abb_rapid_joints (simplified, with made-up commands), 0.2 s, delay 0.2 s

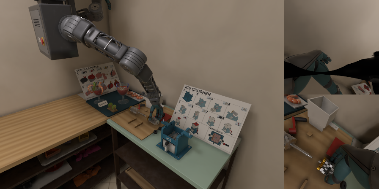R joints 48 61 -95 83 56 -32 37, 430 -397 903, -35 -3 -94, 94 8 -35, 52, tips 15 14 125, 21 80 126, 4 80 125, -12 81 121. L joints 104 -20 53 87 -64 -115 -54, 532 393 1635, 0 0 -100, -100 0 0, 96, tips 15 12 123, 21 -106 124, 4 -106 125, -13 -107 122. Torso joints 707. Base. Camera -262 -1113 1551, 57 70 -42, 77 -63 0
T_ROB_R: MoveAbsJ [47.5,60.8,-95.4,82.6,56.4,-31.7,37.2], v10, fine, tool0;
T_ROB_R: g_MoveTo 51.5;
T_ROB_R: Set_thumb [14.8,13.5,124.6];
T_ROB_R: Set_index [20.6,80.1,125.5];
T_ROB_R: Set_middle [3.8,80.0,125.0];
T_ROB_R: Set_ring [-12.5,81.0,121.4];
T_ROB_L: MoveAbsJ [103.6,-19.7,53.0,87.1,-64.0,-115.2,-54.1], v10, fine, tool0;
T_ROB_L: g_MoveTo 96.0;
T_ROB_L: Set_thumb [15.0,12.0,123.1];
T_ROB_L: Set_index [21.1,-105.6,124.2];
T_ROB_L: Set_middle [4.0,-106.2,125.3];
T_ROB_L: Set_ring [-12.6,-106.9,121.5];
Set_torso [707.1];
Set_base [0.0,0.0,0.0];

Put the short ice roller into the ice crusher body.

T_ROB_R: MoveAbsJ [46.7,60.3,-95.4,81.7,55.7,-30.7,37.6], v20, fine, tool0;
T_ROB_R: g_MoveTo 52.2;
T_ROB_R: Set_thumb [14.9,13.2,124.6];
T_ROB_R: Set_index [20.6,80.3,125.6];
T_ROB_R: Set_middle [4.3,79.9,125.0];
T_ROB_R: Set_ring [-12.5,80.8,121.4];
Set_base [-0.2,0.0,0.0];
